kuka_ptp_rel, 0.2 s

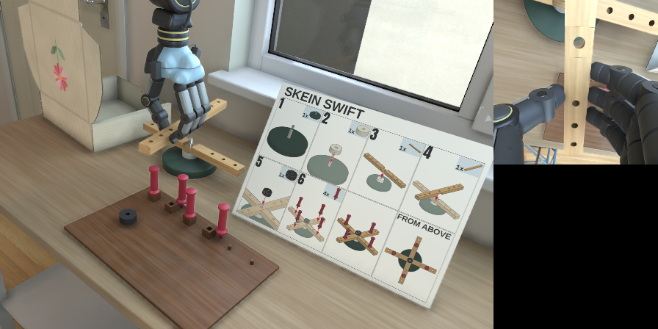R joints -26 33 -13 112 9 36 67, 650 157 155, 1 -3 -100, 51 -86 3, 22, tips 0 -23 174, 30 22 178, 0 22 178, -30 22 177. Torso joints 506. Camera 295 -597 560, 52 69 -50, 83 -54 11

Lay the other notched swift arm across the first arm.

PTP_REL {A1 -2.94, A2 3.45, A3 -1.26, A4 -3.89, A5 2.29, A6 1.01, A7 7.52}
GRIP(6.9)
